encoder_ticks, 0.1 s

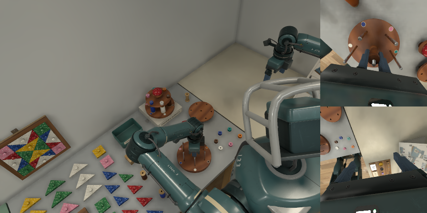R joints 31 102 -10 119 -70 103 -153, 302 -419 304, 0 0 -100, 0 -100 0, 110. L joints 103 7 -123 102 -83 57 -45, 376 -1 60, 0 1 -100, 71 -71 0, 25. Torso joints 378. Base. Camera -31 387 1089, 55 -33 -77, -63 -77 -12
2404,3214,1929,3399,1253,3221,302,110,3217,2126,646,3213,1103,2700,1535,25,378,0,0,2048

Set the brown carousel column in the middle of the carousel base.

2404,3214,1930,3399,1253,3221,302,110,3218,2126,647,3214,1104,2701,1534,44,378,0,0,2048
